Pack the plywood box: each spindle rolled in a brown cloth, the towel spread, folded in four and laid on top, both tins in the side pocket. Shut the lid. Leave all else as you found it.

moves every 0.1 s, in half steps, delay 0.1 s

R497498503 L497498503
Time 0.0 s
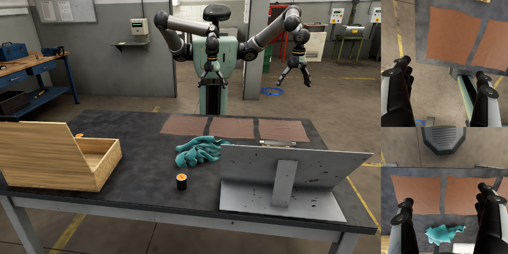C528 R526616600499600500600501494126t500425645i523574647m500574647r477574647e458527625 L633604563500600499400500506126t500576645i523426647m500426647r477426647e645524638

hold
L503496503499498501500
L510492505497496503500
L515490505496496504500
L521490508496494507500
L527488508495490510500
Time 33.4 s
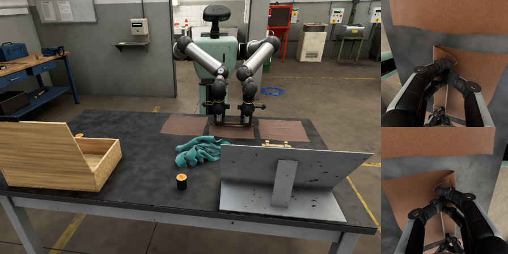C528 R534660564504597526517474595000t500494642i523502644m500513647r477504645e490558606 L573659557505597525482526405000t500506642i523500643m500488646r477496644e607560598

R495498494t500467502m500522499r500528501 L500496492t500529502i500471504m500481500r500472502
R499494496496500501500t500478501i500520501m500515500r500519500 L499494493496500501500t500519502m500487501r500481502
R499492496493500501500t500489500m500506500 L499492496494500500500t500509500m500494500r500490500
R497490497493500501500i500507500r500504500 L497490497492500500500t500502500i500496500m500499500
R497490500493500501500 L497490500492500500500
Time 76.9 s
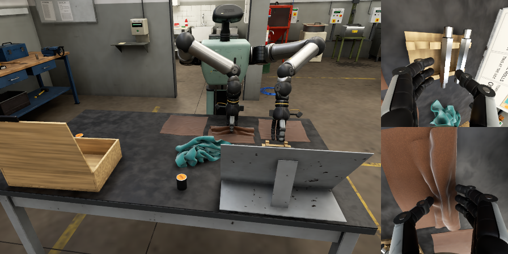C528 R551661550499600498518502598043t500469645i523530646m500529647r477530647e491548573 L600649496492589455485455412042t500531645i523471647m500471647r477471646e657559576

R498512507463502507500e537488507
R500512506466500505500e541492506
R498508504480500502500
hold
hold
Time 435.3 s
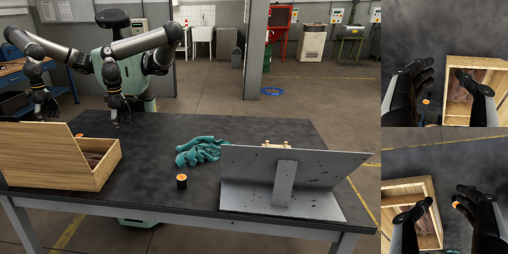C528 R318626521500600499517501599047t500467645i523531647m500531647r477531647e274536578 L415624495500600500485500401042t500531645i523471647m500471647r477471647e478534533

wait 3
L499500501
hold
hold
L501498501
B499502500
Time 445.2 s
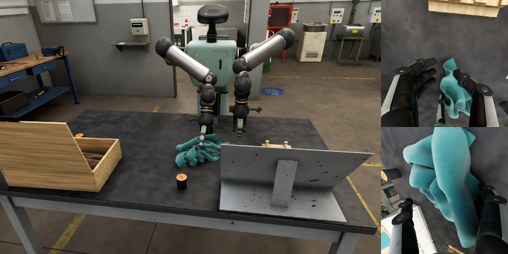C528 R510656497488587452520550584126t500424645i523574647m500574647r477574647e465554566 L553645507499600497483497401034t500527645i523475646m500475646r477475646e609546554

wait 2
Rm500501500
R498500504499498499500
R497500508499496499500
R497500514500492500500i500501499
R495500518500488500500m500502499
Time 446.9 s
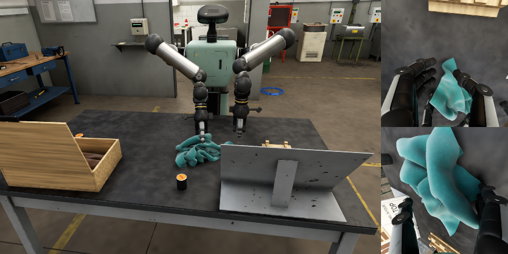C528 R508656509502587451497549587126t500424645i523574646m500574647r477574647e450550570 L553645507499600497483497401034t500527645i523475646m500475646r477475646e609546554

R494500525497484500500
R494500525500486500500m500502499
R494502522500488500500
R495500518500488500500
R495500515500490500500
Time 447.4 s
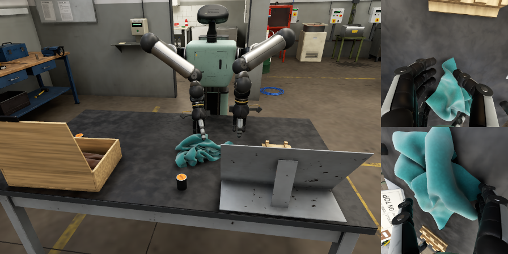C528 R507656514508587451486550586126t500424645i523574646m500574647r477574647e444549572 L553645507500600497483497401034t500527645i523475646m500475646r477475646e609546554

R497500511499494499500
R498500507i500501500m500502499
hold
hold
hold
R497500506499498501500
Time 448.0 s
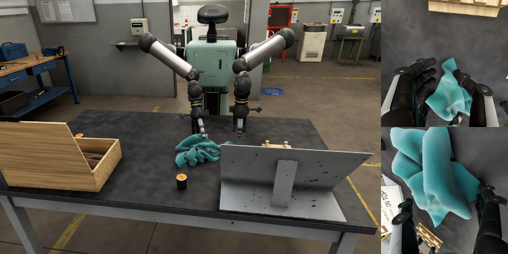C528 R506656516510587451483550585126t500424645i523574647m500574646r477574647e443549573 L553645507500600497483497401034t500527645i523475646m500475646r477475646e609546554

R494500508499496501500
R490500512497492500500
R487500515497490500500
R481500518499490499500
R480500519500490500500
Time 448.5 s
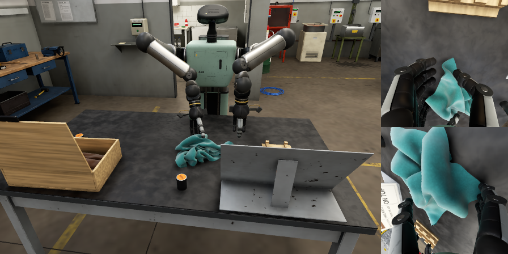C528 R504656519513587452477550584126t500424645i523574647m500574646r477574647e438548575 L553645507499600497483497401034t500527645i523475646m500475646r477475646e609546554

R480500519499488501500
R481500521497488500500
R481500521499488499500
R481500521500488500500
R481502521500488500500
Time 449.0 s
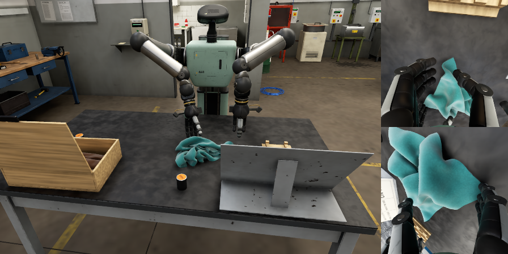C528 R499656524518587453468550581126t500424645i523574647m500575646r477574647e430548579 L553645507500600497483497401034t500527645i523475646m500475646r477475646e609546554

R481500521499490499500m500501500
R479500522499490499500
R481500521499488501500
R481500521499488501500
R481502521499488499500i500500499
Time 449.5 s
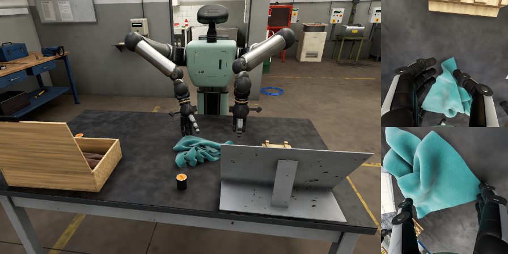C528 R495656529522587455460550577126t500424645i523574647m500574647r477574647e422549584 L553645507500600497483497401034t500527645i523475646m500475646r477475646e609546554

R482500519499490499500i500500499
R484500518500492500500i500501500
R488500514500494500500i500501500
R493500510499494499500
Rm500503499
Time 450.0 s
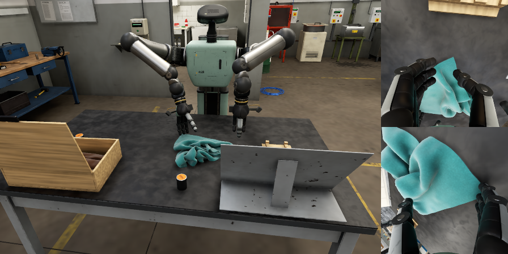C528 R491656533526587457455550574126t500424645i523574647m500573647r477574647e416550589 L553645507500600497483497401034t500527645i523475646m500475646r477475646e609546554

hold
hold
R499500501501500501500t500503500i500497500m500499499r500497500 L499500501500504500500t500503500i500497500m500497500r500497500
R497500503t500507500i500494500m500494500r500494500e497510497 L499500501500510500500t500504500i500496500m500496500r500496500
R496498504503502503500t500510500i500491500m500491500r500491500e494514497 L497500500500516500500
R497494506504502504500t500511500i500490500m500489500r500490500e497512497 L494500500500520500500
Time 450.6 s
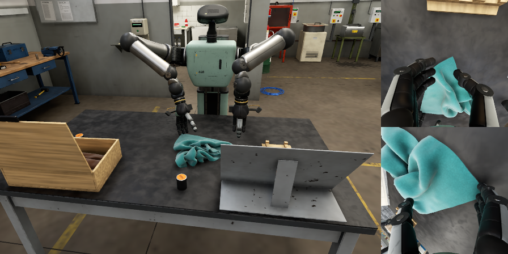C528 R491656533525587458454549574124t500429646i523569647m500570647r477569647e415551589 L553645507500600497478497402039t500529645i523472646m500473647r477473646e608545554

R498494507506502503500t500509500i500489500m500489500r500489500e503508494 L494502500500524500500e493514493
R498494507507502504500t500508499i500489499m500490499r500489499e504504493 L496502498500528500500
R497494506508502506500t500506499i500489499m500490499r500489499e506504492 L496504498503532500500
R498496504508502506500t500506499i500489500m500489500r500489500 L496504498503532500500
R497498506507502504500t500506499i500489500m500489500r500489500 L494504500501530499500
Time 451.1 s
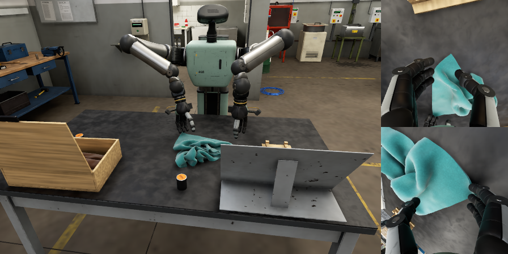C528 R490655535521591464454542578095t500441645i523553646m500553646r477553646e416552587 L552646506499600499454499411041t500531645i523471646m500471647r477471646e606547553

R498498507507502504500t500508499i500488500m500488500r500489500 L494502500500530500500
R498498507508502506500t500509500i500488500m500488500r500488500 L494502500500532500500e488510493
R500500506508500506500t500510500i500488500m500488500r500488500 L496502498500532500500e490518490
R498502504508500506500t500510500i500488500m500488500r500488500 L494506500500530500500
R497502506510502505500t500510500i500495500m500495500r500495500 L493506498500530500500
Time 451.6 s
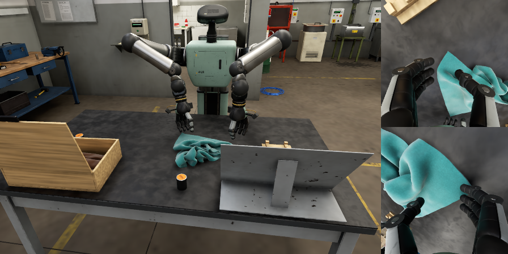C528 R489655536516594470453534581068t500451645i523536646m500536647r477536647e420550585 L550647505500600500430500428041t500531645i523471646m500471647r477471646e604548551

R498502504508502503500t500510500i500495500m500495500r500495500 L494506500500532500500
R497502506507502504500t500510500m500497500r500497500 L493506501500532500500
R497504506508502506500t500511500 L493506501500530500500e490512493
R498502504508500506500t500506499i500496499m500496499r500496499 L494506500500530500500e493520490
R500504506510500505500t500501500i500499500m500499500r500499500 L496506498500530500500
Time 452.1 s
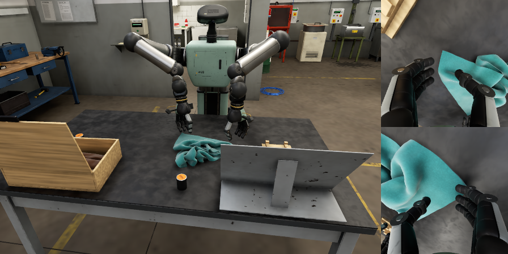C528 R488656537512597478453525585048t500465645i523530646m500530647r477530647e423549583 L548649505500600500413500451041t500531645i523471646m500471647r477471646e602550550

R498504504510502505500t500501500 L494506500500530500500
R498502504507502504500t500503500i500500501m500499500r500499500 L493506501500532500500
R498502504507502504500t500513497i500494499m500494499r500494499 L493506501500532500500
R498504504508502506500t500501500i500501500m500501500r500500501 L493506498499530501500
R500504506510502505500t500501500i500499500m500500501r500500501 L494506500499530501500e492512494
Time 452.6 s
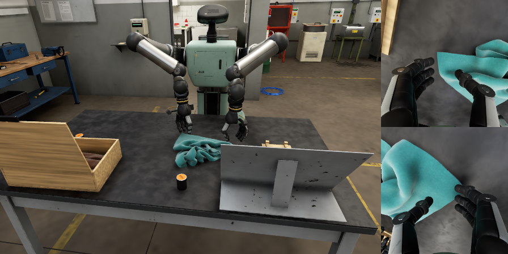C528 R487658538507599486453516587037t500471644i523526646m500526646r477526646e427548580 L546651504500600500402500479041t500531645i523471646m500471647r477471646e599550550

R498504504508502503500i500503501m500503501r500503501 L496508501500530500500
R498504504507500504500t500498501r500502500 L496510501501532501500e493516493
R497506506507500504500t500499501 L494510500501532501500
R498506504507502504500i500501500 L497512500500530500500
R498506504507502504500 L496512501500528500500e492512494
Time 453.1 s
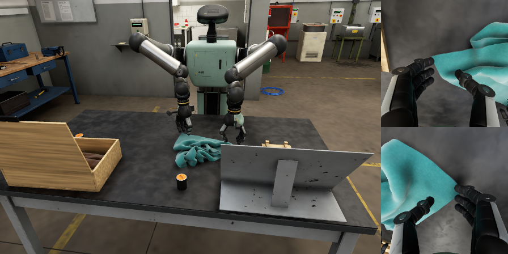C528 R487659539503600493454508588042t500469645i523528647m500529647r477529647e431549578 L545654503500600501400500508041t500531645i523471646m500471647r477471646e597552549

R498506504507502504500 L496510501499528501500e497522491
R498508504506502503500 L497510500499524501500
R500508503504500502500 L499512501500518500500
R500504503504500502500 L497514503500514500500
R500504503 L499516501500510500500
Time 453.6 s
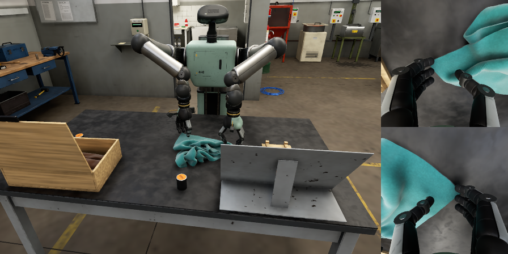C528 R486661539500600499455501589042t500469645i523529647m500529647r477529647e434550576 L544658503500600500404500530041t500531645i523471646m500471647r477471646e597555547

R500504503 L500516503
L500512503500502500500
L500506503
R500498503501500501500
hold
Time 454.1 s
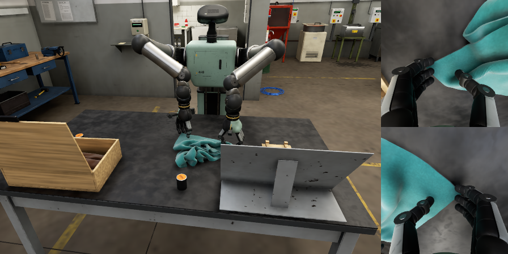C528 R486662539500600500455500589042t500469645i523529647m500529647r477529647e434550576 L543661503500600501406500533041t500531645i523471646m500471647r477471646e596557547

hold
R503502500 L501500504
R504504499500502500500 L501502504
R506504497 L501504504
R506504497499502499500 L501504504
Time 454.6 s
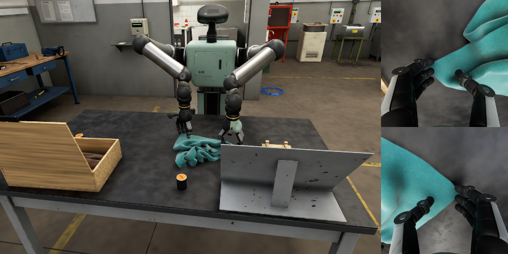C528 R487663539499600500456499590042t500469645i523529647m500529647r477529647e435551575 L544662504500600501406500533041t500531645i523471646m500471647r477471646e597557547

R504504499 L500504506
R503502500500502500500 L500504506
hold
hold
hold
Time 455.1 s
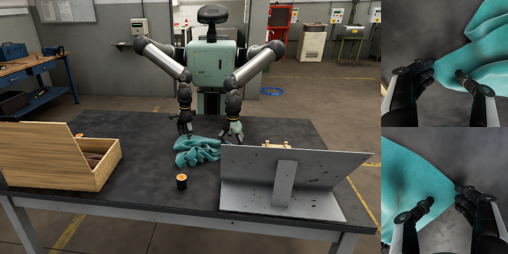C528 R488664538500600500457500590042t500469645i523529647m500529647r477529647e436552574 L544663504500600501406500533041t500531645i523471646m500471647r477471646e597558547

R500502503 L500502503
R500508503 L500508503
R501510501 L500510503
R501508501 L501508501
hold
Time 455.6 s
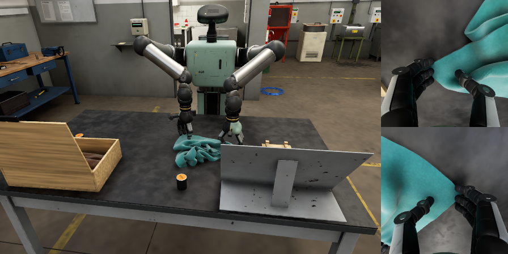C528 R488665538499600500457500590042t500469645i523529647m500529646r477529647e436552574 L544664504500600500406500533041t500530645i523471646m500471646r477471646e597558546

R500506500
Rm500501500 L500506503m500499501
R500504503
R500504503
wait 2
Rt500503500i500496500m500498501r500496500 L500504503t500497500i500503500m500503500r500503500
R500504500t500505500i500495500m500496501r500494500 Lt500496500i500504500m500504500r500504500
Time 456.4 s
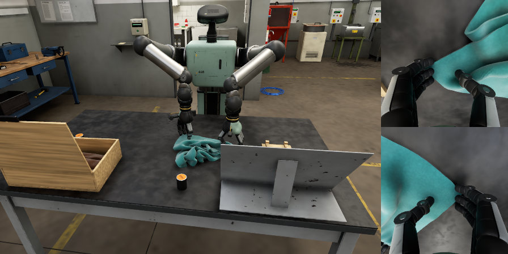C528 R488665538500600500457500590042t500470645i523529647m500529646r477529647e436553574 L544664504500600500406500533041t500530645i523471646m500471646r477472646e597558546

R501504499i500495500 L497504503i500504500r500504500
R501504499t500505500i500495500m500495500r500494500 Lt500495500i500504500m500504500r500504500
R501504499t500505500i500495500m500495500r500494500 L497504503i500504500m500504500r500504500
Rt500505500i500495500m500495500r500494500 L497504503t500496500i500504500m500504500r500504500
R503502500t500505500i500495500m500495500r500494500 L496504504t500496500i500504500m500504500r500504500
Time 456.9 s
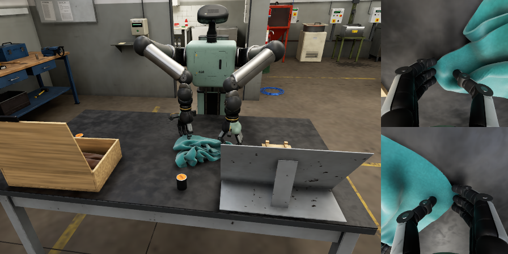C528 R488664537500600500457500590030t500476645i523522647m500523646r477520647e436553574 L543664504500600500406500533031t500525645i523478646m500476646r477477646e596558546

R501504499t500505500i500495500m500496500r500494500 Lt500496500i500504500m500504500r500504500
R501504499t500505500i500495500m500496500r500494500 L498502504t500496500i500504500r500504500
Rt500505500i500495500m500496500r500494500 L498504504t500496500i500504500m500503500r500504500
R500504500t500505500i500495500m500496501r500494500 L498504504i500504500m500503500r500504500
R501504499t500505500i500494500m500496501r500494500 L496502504t500496500i500504500r500504500
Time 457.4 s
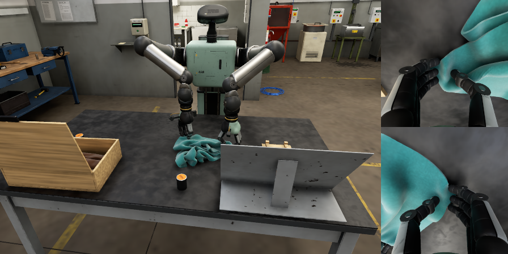C528 R489665536500600500457500590018t500482645i523515647m500517646r477512647e437553573 L542664505500600500406499533022t500521644i523483646m500481646r477483646e596558546

Rt500505500m500496500r500494499 Li500504500m500503501r500504500
R501504501t500505500i500494500m500495500r500494500 L497504503t500497501i500504500m500503501r500504500
R501504501t500505500i500494500m500495500r500494500 L498504504t500497501i500504500m500503501r500505500
Rt500505500i500494500r500495500 Lt500496500i500504500m500504500r500505500
Rt500505500i500494499m500496500r500495499 Lt500496500i500504500m500504500r500505500
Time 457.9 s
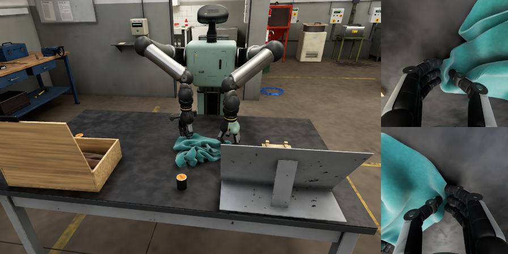C528 R489664536500600500457500590006t500488645i523508647m500511646r477504647e437553573 L541664505500600500406499533013t500516645i523488646m500485646r477488647e595558546

Rt500505500i500494499m500496500 Lt500495500i500505500m500504500r500505500
Rt500505500i500494499m500496500 Li500505500m500504500r500505500
Rt500501500i500495500m500495500r500498500 Lt500496500i500505500m500504500r500505500
Rm500495500 L501504501t500496500i500505500m500504500r500506500
Rm500494500 Lt500501500i500505500m500504500r500506499
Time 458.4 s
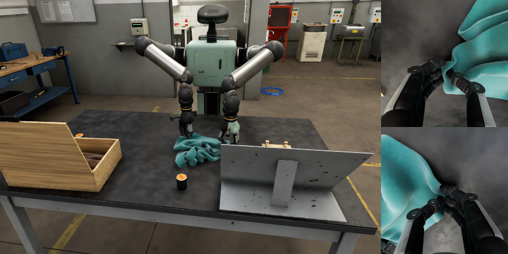C528 R489664536500600500457500590000t500490646i523501647m500507647r477501647e437553573 L541664505499600500406499533005t500513645i523495647m500490646r477494647e595558546

Rm500494500 Li500505500m500505500r500506499
R499504501m500493499 Lm500505500
Rt500509496i500496498m500495497r500495497 L500504503t500499500m500506500
Rt500517492i500492496m500493496r500491496 Lm500501499r500502499
Rt500522488i500489494m500491494r500488494 Lt500491497i500504498m500504498r500505498
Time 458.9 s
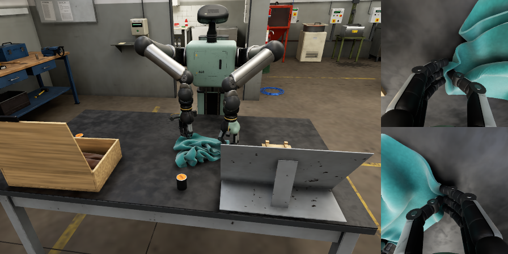C528 R489664536500600500457500590000t500492644i523498646m500504647r477498645e437553573 L541664505500600500406500533005t500515645i523499647m500492647r477497647e595558546

Lt500483493i500508496m500509496r500510496
Rt500518490i500495497r500495497 Lt500478489i500511494m500512495r500513494
hold
hold
R500500503t500509494i500505502m500491496r500505501 Li500504498
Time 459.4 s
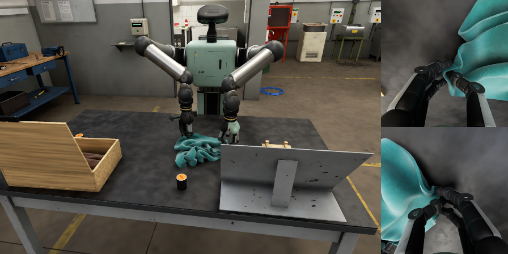C528 R489664536500600500457500590000t500496643i523491642m500508647r477491642e437553573 L541664505500600500406500533003t500512644i523507643m500492647r477501646e595558546

R500496503t500492500i500522505m500506499r500521505
R500494503t500476502i500535505m500517500r500533505
R500490503t500476502i500529503m500523500r500535503
R500486503t500477502m500519500
R500486503i500513500
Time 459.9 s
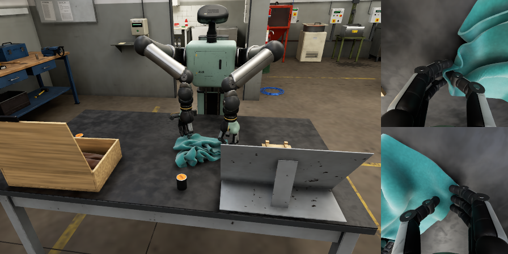C528 R489662536500600500457500590034t500475645i523522646m500527647r477525646e437552574 L541664505500600500406500533003t500512644i523507643m500492647r477501646e595558546

R499486501m500504500
R500486500
R501488501
R501490501 Lm500513495
R500490503
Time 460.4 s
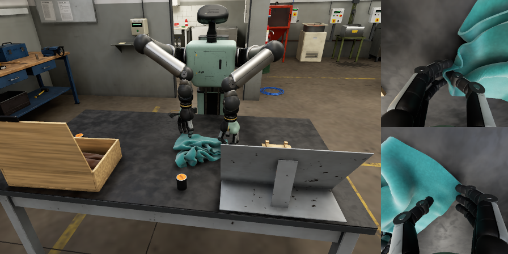C528 R489659536500600500457500590046t500468645i523531647m500531647r477531646e437550574 L541664505500600500406500533003t500512644i523507643m500492647r477501646e595558546

R500490503
hold
R500496500
R500496500
hold
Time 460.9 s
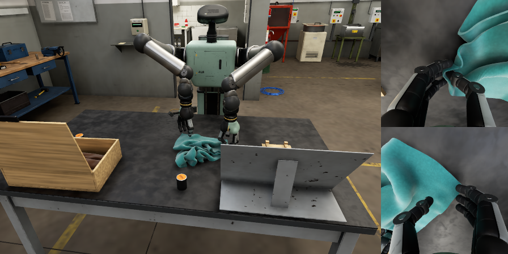C528 R489658536500600500457500590046t500468645i523531647m500531647r477531646e437549575 L541664505500600500406500533003t500512644i523507643m500492647r477501646e595558546

hold
R497504503500498500500
R496508504501496501500
R493512504501494501500
R494514503501494501500
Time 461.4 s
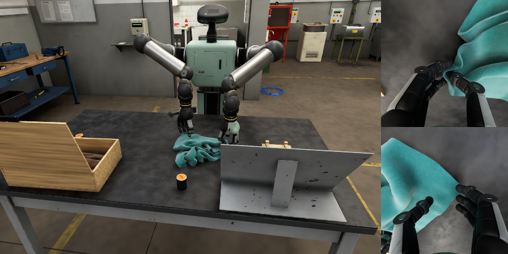C528 R488659536499600501455499589046t500468645i523531647m500531647r477531646e437550575 L541664505500600500406500533003t500512644i523507643m500492647r477501646e595558546

R494514503
R496516501500496500500
R499514501
R499510501
hold
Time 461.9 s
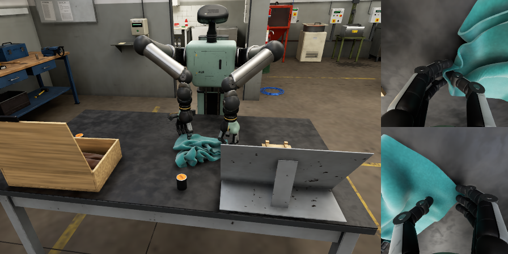C528 R487663536499600501452498588046t500468645i523531647m500531647r477531646e437552574 L541664505500600500406500533003t500512644i523507643m500492647r477501646e595558546

hold
hold
R501504501
R501510501
R500512503
R500510503
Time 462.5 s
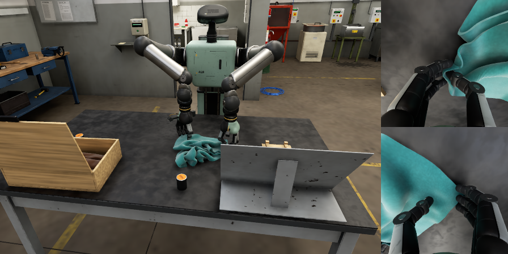C528 R487665536499600501452499588046t500468645i523531647m500531647r477531646e437553573 L541664505500600500406500533003t500512644i523507643m500492647r477501646e595558546

Rt500499500
hold
R499506501
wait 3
Rt500503500i500497500m500497500r500497500
R501506501t500506500i500493500m500493500r500494500
R500506500t500510500i500490500m500490500r500491500
R501506499t500511500i500488500m500488500r500489500
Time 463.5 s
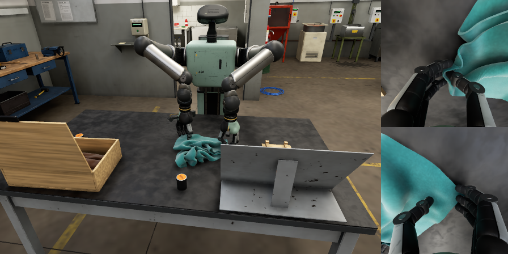C528 R487665536499600501452499588041t500470645i523527646m500528646r477527646e437553573 L541664505500600500406500533003t500512644i523507643m500492647r477501646e595558546

Rt500503500i500499500m500499500r500499500
R501506501t500511497i500495499m500495499r500495499
R501506501t500518493i500491497m500491497r500491497
R501506501t500521492i500489497m500489497r500488497
Ri500491498
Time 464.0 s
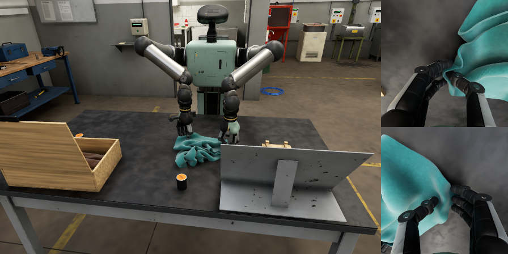C528 R487665535499600501452498588014t500486641i523516645m500517644r477517645e438553573 L541664505500600500406500533003t500512644i523507643m500491647r477501646e595558546

R500504500t500510497i500494499m500494499r500493499
Ri500496500m500494500
Rt500504499m500495500r500498500
Rt500501501i500500501m500496501r500500501
R501504501t500499501i500501501m500497501r500502501
Rt500497502i500502501m500498501r500502501
Rt500497502i500502502m500499501r500502501
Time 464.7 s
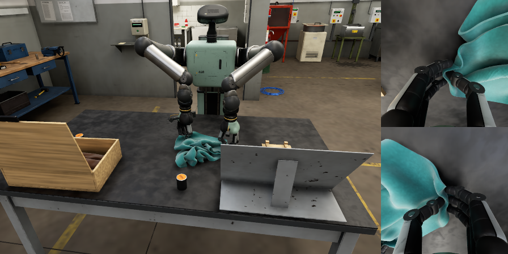C528 R487665535499600501452498588007t500490642i523510644m500514645r477511645e438553573 L541664505500600500406500533003t500512644i523507643m500491647r477501646e595558546

Rt500496502i500503502r500502501
Rt500496502m500500501r500502501
Rr500502501
Rt500496502i500503501
hold
Rm500501501
hold
Rt500500501i500501500m500499500r500499500
Rt500505498i500498499m500496499r500496499
Rt500511495i500495498m500493498r500493497
Rt500512494i500494498m500492498r500493497
Ri500495499r500495498
Rt500509496
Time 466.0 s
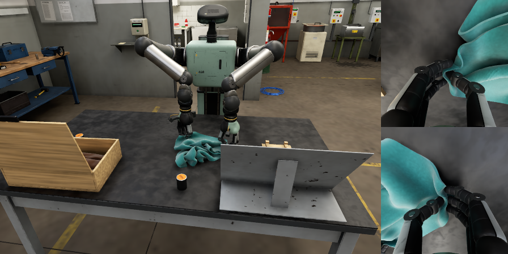C528 R488665535499600501452498588004t500491642i523507644m500513645r477508644e438553573 L541664505500600500406500533003t500512644i523507643m500491647r477501646e595558546

hold
Rt500510496
Rr500497500
R499502501 L501500501
R500494500i500497499m500492498r500497499 L501492501
R499484499t500510495 L500480503
R497472494m500491498r500497499 L500468503499498499500
R493462493 L501462504497494500500
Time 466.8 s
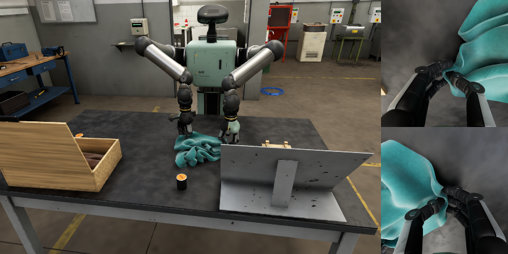C528 R487663534499600501452498588004t500492642i523505643m500513645r477505644e437552574 L541661505500600501406500533003t500512644i523508643m500491647r477502646e595556547

R491454487 L500456503499490501500
R485450481499498499500i500498500 L500454503499486501500
R478446474497496500500t500510495m500490497 L499452501499480501500
R473442468497496500500r500498500 L499450501497476500500
R471440467497496500500t500511495 L499448501497474500500
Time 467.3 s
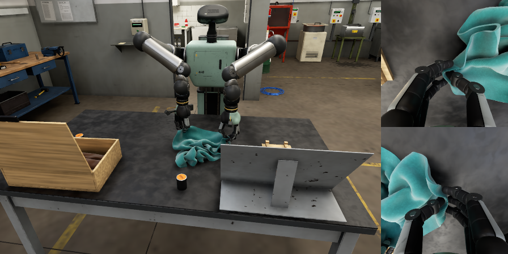C528 R483650529499600500451500587004t500492642i523504644m500513646r477504644e436545578 L541650505499600499402499520003t500512644i523508642m500491647r477502646e598550549

R470440468496496501500 L499448501497472500500
R470440468496496501500 L500448503499472501500
R470440468496494501500i500498499m500489497e508472514 L499446501499472501500
R473440468494494500500t500511495r500498499e509472513 L499448501497474500500e493476510
R477438472493496501500 L499446501497474500500e488462517
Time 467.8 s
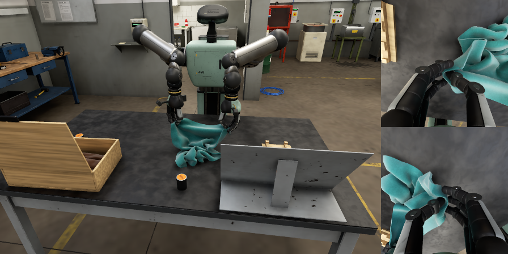C528 R475634519499600497447502585004t500492643i523504644m500513646r477504644e436537582 L541636505499600496400499495003t500511644i523508642m500491647r477502646e599544552

R479434478491498503500 L500442500496474501500e494460520
R486430485489496502500t500512494 L502434496491476503500
R492426488489496502500i500498499m500488496 L503428492490478504500
R493426490487498504500 L505424490487478504500e502460528
R493426490486498502500i500498500 L506422489486478505500e500454533
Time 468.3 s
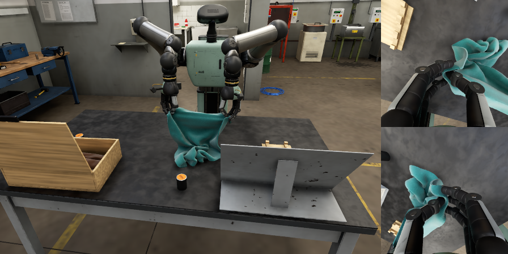C528 R471615513498599487444509582003t500492643i523503643m500513647r477503644e437528589 L540618503497599489404494473003t500511644i523508642m500491647r477502646e600533559

R492426491486496502500 L505422487486478505500e502464528
R492424491486496502500 L505422487486478505500e499472523
R492424491484498504500r500499500 L505424487486480505500e498468527
R492424491483500505500 L505422487483482505500e496460534
R493426493481500504500r500499500 L506422489480486505500e499464534
